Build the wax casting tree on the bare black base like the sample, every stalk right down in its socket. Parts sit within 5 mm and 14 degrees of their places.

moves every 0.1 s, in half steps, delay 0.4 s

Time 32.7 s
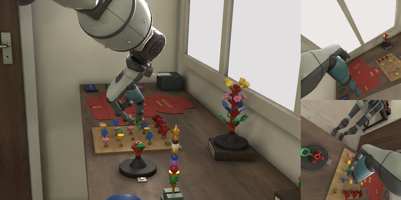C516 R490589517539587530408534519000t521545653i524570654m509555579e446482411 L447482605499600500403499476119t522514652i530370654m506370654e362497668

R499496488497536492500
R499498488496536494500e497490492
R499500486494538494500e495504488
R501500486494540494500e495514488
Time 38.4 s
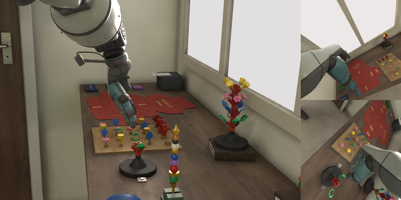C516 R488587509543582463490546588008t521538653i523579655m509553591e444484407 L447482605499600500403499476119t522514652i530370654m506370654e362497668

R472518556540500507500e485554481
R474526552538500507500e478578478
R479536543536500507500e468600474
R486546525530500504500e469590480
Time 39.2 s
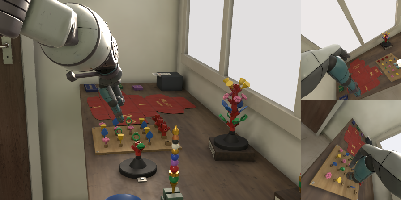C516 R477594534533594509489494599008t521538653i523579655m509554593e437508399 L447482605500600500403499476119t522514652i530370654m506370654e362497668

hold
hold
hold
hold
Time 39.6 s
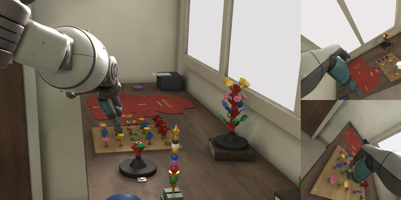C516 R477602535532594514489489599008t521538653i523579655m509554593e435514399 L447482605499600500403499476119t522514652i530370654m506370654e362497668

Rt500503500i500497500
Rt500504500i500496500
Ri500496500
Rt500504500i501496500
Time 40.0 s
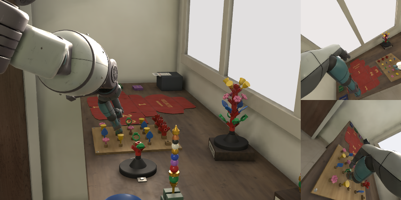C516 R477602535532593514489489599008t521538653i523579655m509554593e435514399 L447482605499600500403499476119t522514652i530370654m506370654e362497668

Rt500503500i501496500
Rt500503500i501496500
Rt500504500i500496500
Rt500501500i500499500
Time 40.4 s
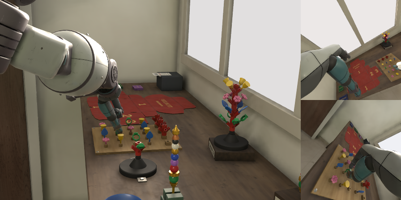C516 R477602535532593514489489599002t522542653i524574655m509554593e435514399 L447482605499600500403499476119t522514652i530370654m506370654e362497668

Rt500505498i500495498m500500498
Rt501509497i502491496m500499496
R500496500t501511496i502489496
R500484500m500500496
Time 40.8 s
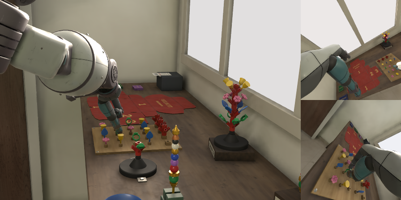C516 R477602535532593514489489599000t521544653i524572655m509554593e435514399 L447482605499600500403499476119t522514652i530370654m506370654e362497668

R500472500496496500500t501510497m500500496
R500464500492486497500m500500496
R500460498490476497500m500500496e521448512
R501460492486470497500
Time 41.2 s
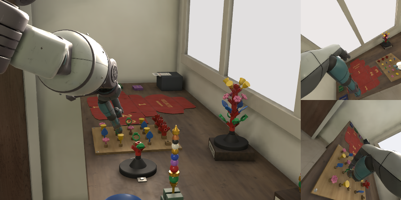C516 R477601535532593514489489599000t521545652i525570654m509553588e435514399 L447482605499600500403499476119t522514652i530370654m506370654e362497668

R501464480484466495500m500500496
R500472468484464493500
R501480460484464493500
R501486458484464493500m500501498
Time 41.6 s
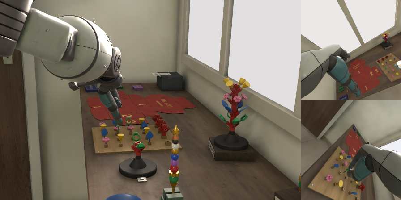C516 R477593534533594513474496597000t521545652i525570654m509554583e438505400 L447482605499600500403499476119t522514652i530370654m506370654e362497668

R501490456485464491500
R501494454485464491500
R501494454487466489500t502510497m500502499e497480490
R501496454487466489500
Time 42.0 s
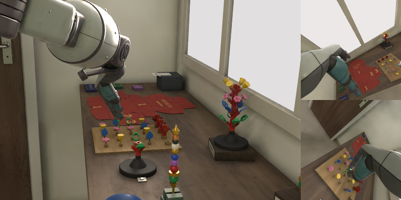C516 R477588527536593511451508587000t521545652i525570654m509554580e438501399 L447482605499600500403499476119t522514652i530370654m506370654e362497668

R501498454487466487500
R502500452489464487500
R502500452491464487500
R502500452491466485500
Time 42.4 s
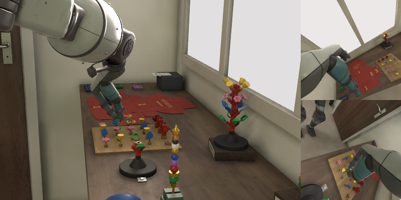C516 R478587517540591512432521570000t521545652i525570654m509556579e437497396 L447482605500600500403499476119t522514652i530370654m506370654e362497668

R502500452491466485500
R499500454491466485500
R501500454493466483500
R504500452495466484500
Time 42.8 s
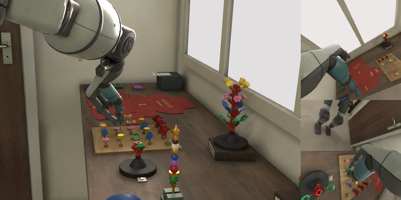C516 R478586508546587517419533549000t522545652i525570654m509556579e434496391 L447482605499600500403499476119t522514652i530370654m506370654e362497668

R502500452497464484500e476488468
R502502452497464484500e474488468
R504502452497466484500e472492466
R504502452499468484500e470496466
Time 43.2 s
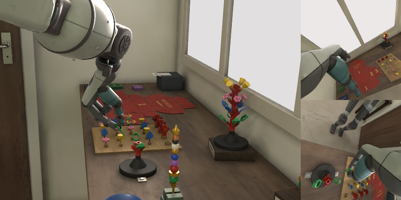C516 R479586498551582526414544526000t522545652i525570654m509556579e430494385 L447482605499600500403499476119t522514652i530370654m506370654e362497668

R503502456501470486500
R505500464501474488500
R506506474501482492500
R509510487500490494500
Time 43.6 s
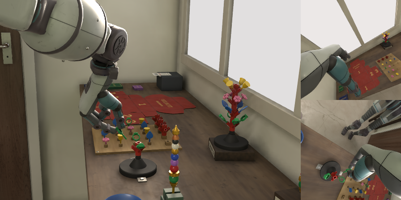C516 R479586488552577538416555504000t522545652i525570654m509556579e424493378 L447482605499600500403499476119t522514652i530370654m506370654e362497668

R508508497
R504504500500498498500
hold
hold
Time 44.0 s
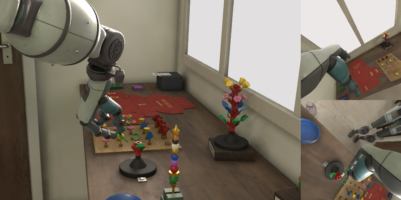C516 R481587483551573546421560493000t522545652i525570654m509556579e420493374 L447482605500600500403499476119t522514652i530370654m506370654e362497668

R500500500
R502502502500502502500
R504504504500502504500
R506506504500502504500
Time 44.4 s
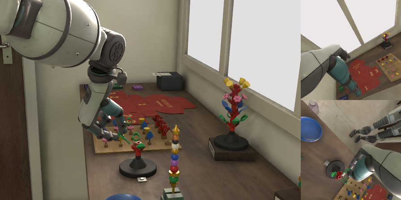C516 R481588483551572547421561492000t522545652i525570654m509556579e420493374 L447482605499600500403499476119t522514652i530370654m506370654e362497668

R508508503
R506508500
R504506498
R504504500
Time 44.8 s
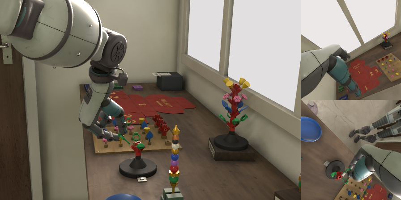C516 R482588484550573546420559493000t522545652i525570654m509556579e421493375 L447482605499600500403499476119t522514652i530370654m506370654e362497668

R504504500
R504506502
R506506502
R506508502
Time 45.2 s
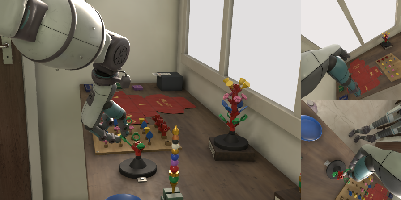C516 R483590484550573546420559493000t522545652i525570654m509556579e422494376 L447482605499600500403499476119t522514652i530370654m506370654e362497668

R506506500
R504506500
hold
R500500500
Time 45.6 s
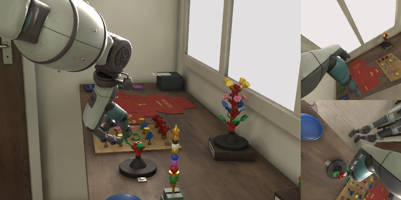C516 R484591484550573546420559493000t522545652i525570654m509556579e423494376 L447482605499600500403499476119t522514652i530370654m506370654e362497668

hold
hold
hold
hold
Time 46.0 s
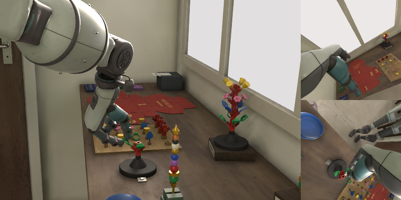C516 R484592484550573546420559493000t522545652i525570654m509556579e423495377 L447482605499600500403499476119t522514652i530370654m506370654e362497668

hold
Rt502505499i501495499
Rt500501500i500499500
Rt500499500i500501500
hold
Rt500499499i500501499
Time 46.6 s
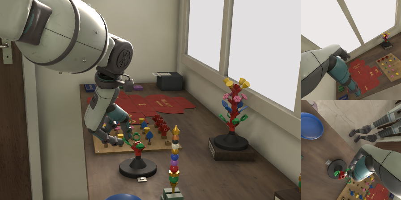C516 R484592484550573546420559493000t522545652i525570654m509556579e423495377 L447482605499600500403499476119t522514652i530370654m506370654e362497668

Rt500499500
Rt500495500i499504500
Ri499504500
Ri499504500m500500502
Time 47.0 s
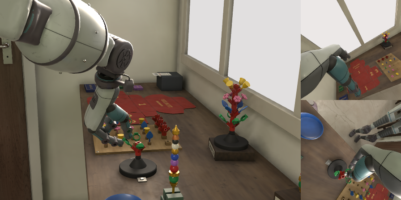C516 R484592484550573546420559493000t522544653i525572655m509556579e423495377 L447482605499600500403499476119t522514652i530370654m506370654e362497668

Ri500503500m500498505
R498496500t500499501i500502501m500498510
R490490497m500499505
R484482501500496502500t500499500i499501500m500498505
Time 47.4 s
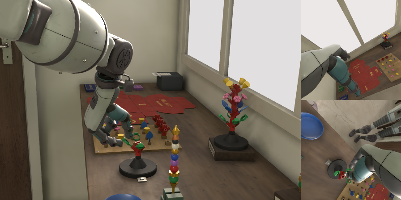C516 R484592484550573546420559493006t522539653i524576654m509556579e423495377 L447482605499600500403499476119t522514652i530370654m506370654e362497668

R481478513498490506500m500499504
R486480529497480510500
R493488546495472514500m500500503e541492545
R502494556495468516500m500501502e554496562
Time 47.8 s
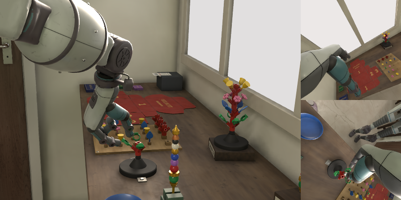C516 R483590484550573546420559493008t521538653i524578655m509554587e422494376 L447482605499600500403499476119t522514652i530370654m506370654e362497668

R507496563493466516500e557500572
R507500561493466514500m500501502e556504580
R507498561491466513500
R506500561491466513500
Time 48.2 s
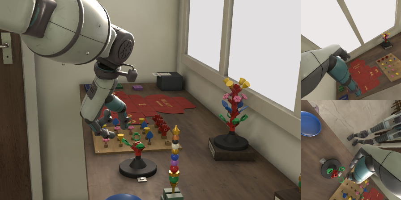C516 R480587491537578551418553478008t521538653i523579655m509553591e429493384 L447482605500600500403500476119t522514652i530370654m506370654e362497668

R505502563489466513500
R509502563489466511500
R509502563487466511500
R509504563487466509500
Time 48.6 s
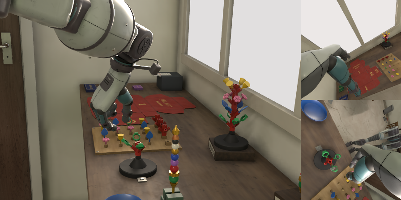C516 R481587504515584553421542456009t521538653i523579655m509554593e441494401 L447482605499600500403499476119t522514652i530370654m506370654e362497668

R507502565487466509500
R507502565485466509500
R507504565485466507500
R507504565486466505500e517496620
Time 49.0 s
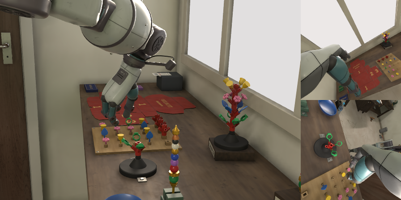C516 R481587516495588547432531434009t521538653i523579655m509554593e449495423 L447482605499600500403499476119t522514652i530370654m506370654e362497668

R507506565484466505500
R507504567484466503500
R505508567484466503500
R505508565484466501500
